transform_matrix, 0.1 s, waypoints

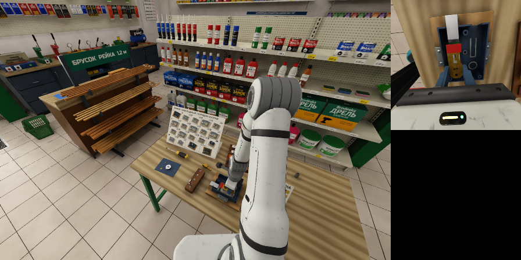R 398 -53 80, 0 0 -100, 85 -53 0, 31. Base. Camera 9 148 824, 77 -2 -64, -3 -100 0
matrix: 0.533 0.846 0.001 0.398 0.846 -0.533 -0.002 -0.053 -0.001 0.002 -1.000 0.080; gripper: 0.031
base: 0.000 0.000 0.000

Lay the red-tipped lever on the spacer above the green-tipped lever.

matrix: 0.526 0.850 -0.003 0.398 0.850 -0.526 0.004 -0.053 0.002 -0.005 -1.000 0.074; gripper: 0.027
base: 0.001 0.000 0.000
